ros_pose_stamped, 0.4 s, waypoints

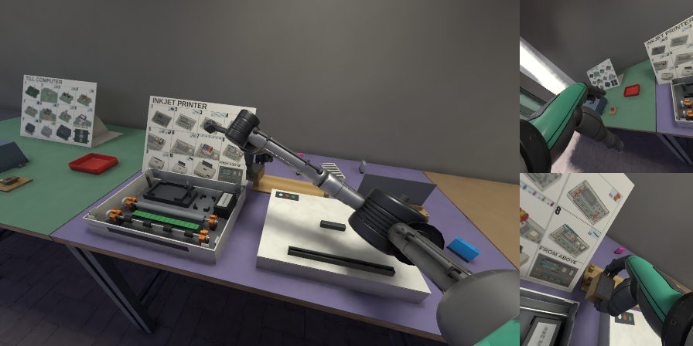R 649 -201 116, 11 -7 -99, 73 -67 13, 50, tips 16 14 125, 24 79 125, 6 80 125, -10 42 56, -22 42 51. L 532 395 374, 34 1 -94, -94 -1 -34, 96, tips 15 12 123, 21 -106 124, 4 -106 125, -13 -107 122, -28 -104 102. Base. Camera 170 -30 439, 77 -30 -56, -32 -94 6
right_pose: {position: {x: 0.6494, y: -0.2008, z: 0.1156}, orientation: {x: 0.914, y: 0.401, z: 0.035, w: 0.056}}
right_gripper: {position: 0.0504}
right_thumb: {thumb_x: 0.0155, thumb_y: 0.0142, thumb_z: 0.1245}
right_index: {index_x: 0.0238, index_y: 0.0795, index_z: 0.1253}
right_middle: {middle_x: 0.0065, middle_y: 0.0797, middle_z: 0.1251}
right_ring: {ring_x: -0.0104, ring_y: 0.0422, ring_z: 0.0560}
right_little: {little_x: -0.0219, little_y: 0.0416, little_z: 0.0509}
left_pose: {position: {x: 0.5320, y: 0.3948, z: 0.3742}, orientation: {x: -0.701, y: 0.692, z: -0.118, w: 0.124}}
left_gripper: {position: 0.0960}
left_thumb: {thumb_x: 0.0151, thumb_y: 0.0120, thumb_z: 0.1231}
left_index: {index_x: 0.0211, index_y: -0.1057, index_z: 0.1242}
left_middle: {middle_x: 0.0040, middle_y: -0.1062, middle_z: 0.1253}
left_ring: {ring_x: -0.0125, ring_y: -0.1069, ring_z: 0.1216}
left_little: {little_x: -0.0281, little_y: -0.1044, little_z: 0.1022}
base: {forward: 0.0000, left: 0.0000, turn_left: 0.000}

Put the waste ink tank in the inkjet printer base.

right_pose: {position: {x: 0.6435, y: -0.0533, z: 0.0967}, orientation: {x: 0.880, y: 0.471, z: 0.036, w: 0.049}}
right_gripper: {position: 0.0357}
right_thumb: {thumb_x: 0.0173, thumb_y: 0.0437, thumb_z: 0.1176}
right_index: {index_x: 0.0226, index_y: 0.0647, index_z: 0.1233}
right_middle: {middle_x: 0.0055, middle_y: 0.0638, middle_z: 0.1212}
right_ring: {ring_x: -0.0106, ring_y: 0.0424, ring_z: 0.0558}
right_little: {little_x: -0.0213, little_y: 0.0412, little_z: 0.0512}
left_pose: {position: {x: 0.5319, y: 0.3946, z: 0.3744}, orientation: {x: -0.701, y: 0.692, z: -0.118, w: 0.124}}
base: {forward: 0.0000, left: -0.0001, turn_left: 0.000}
